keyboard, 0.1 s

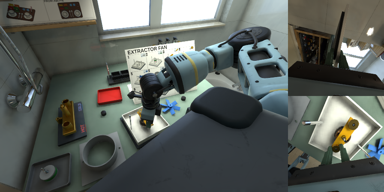R 25 491 347, 0 100 0, 24 0 97, 23. L -417 534 -183, -16 0 99, -1 -100 0, 16. Base. Head -39 43. Camera 557, 0 69 73, 100 0 0

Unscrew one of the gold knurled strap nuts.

R> z13 L> x16
